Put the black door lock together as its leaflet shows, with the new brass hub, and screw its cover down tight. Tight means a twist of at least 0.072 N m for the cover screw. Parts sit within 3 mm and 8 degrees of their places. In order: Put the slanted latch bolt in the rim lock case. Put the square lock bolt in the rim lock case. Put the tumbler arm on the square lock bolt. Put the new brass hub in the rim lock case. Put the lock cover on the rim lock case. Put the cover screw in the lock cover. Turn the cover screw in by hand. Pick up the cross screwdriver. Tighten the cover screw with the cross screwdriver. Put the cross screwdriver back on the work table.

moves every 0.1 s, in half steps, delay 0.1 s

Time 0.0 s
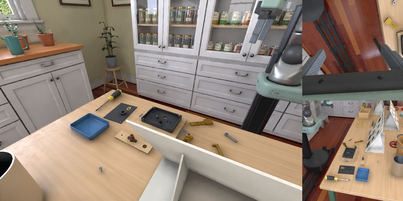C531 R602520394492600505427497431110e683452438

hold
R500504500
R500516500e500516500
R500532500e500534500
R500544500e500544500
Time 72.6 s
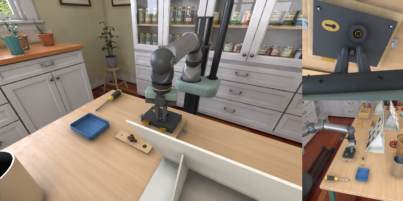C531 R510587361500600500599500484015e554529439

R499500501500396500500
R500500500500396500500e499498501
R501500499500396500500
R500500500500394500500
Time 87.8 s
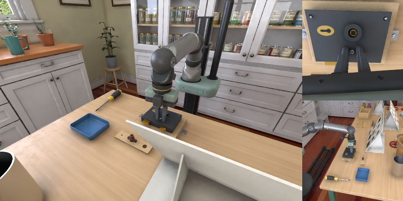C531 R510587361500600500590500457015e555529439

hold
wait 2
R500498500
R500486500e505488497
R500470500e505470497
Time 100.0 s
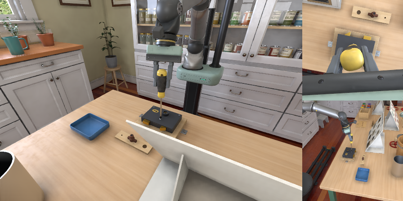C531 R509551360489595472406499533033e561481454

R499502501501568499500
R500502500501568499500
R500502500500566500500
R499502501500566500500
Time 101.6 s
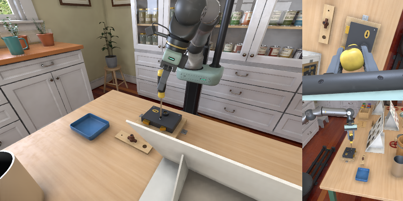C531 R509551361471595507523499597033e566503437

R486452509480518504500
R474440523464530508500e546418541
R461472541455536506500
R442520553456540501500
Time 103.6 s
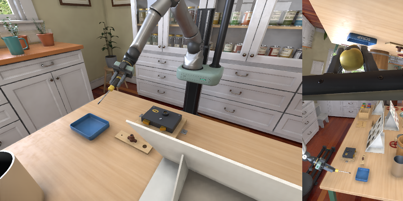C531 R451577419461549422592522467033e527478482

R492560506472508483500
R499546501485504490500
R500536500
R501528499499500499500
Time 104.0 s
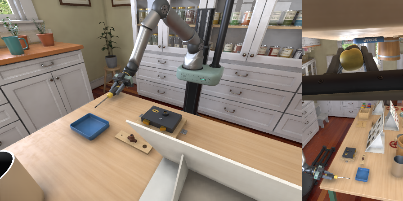C531 R448590422460536415591501458033e514491482

R501516499
hold
hold
R500500500500500500515
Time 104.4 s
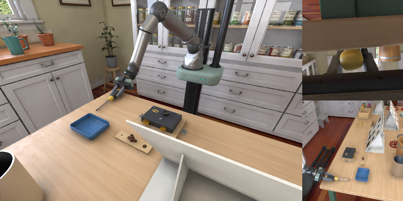C531 R448594421461535415591500458033e512494481

hold
hold
hold
R500498500
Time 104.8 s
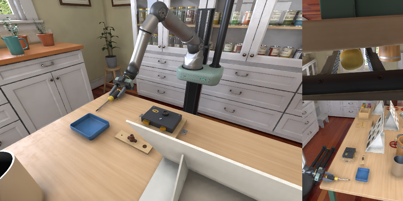C531 R448594421461535415591500458048e512494481

R500484500
R501466501
R506442505508500497500
R510426509519500490500
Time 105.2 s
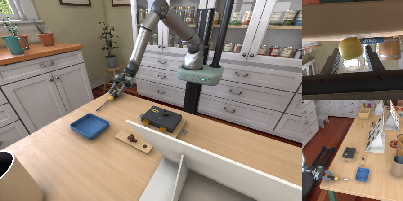C531 R448589422461536415591500458048e514491482

R519428514532500485500
R527444518543498479500
R528448522548498479500e577438507
R523450526546500482500e580456482
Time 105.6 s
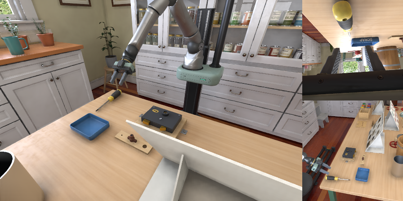C531 R453575425468561428591499459048e528474488

R521454521540502482540e567472476
R515468519530502487540
R509480511521500492540
R504494504510500495522
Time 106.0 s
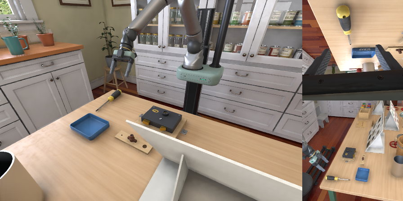C531 R457566430475581447591501458088e542467485

hold
hold
hold
hold
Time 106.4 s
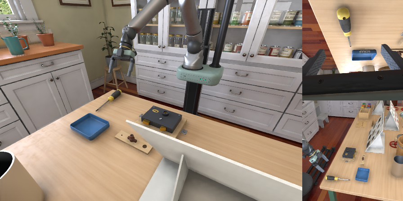C531 R457565430476582449591500458110e543467483

hold
hold
hold
hold
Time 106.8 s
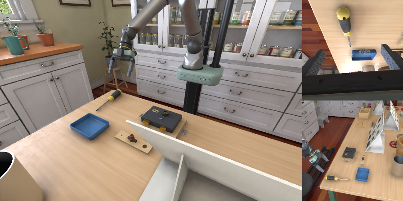C531 R457565430476582449591500458110e543467483

hold
hold
hold
hold
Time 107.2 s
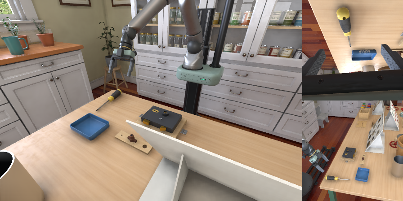C531 R457565430476582449591500458110e543467483

done
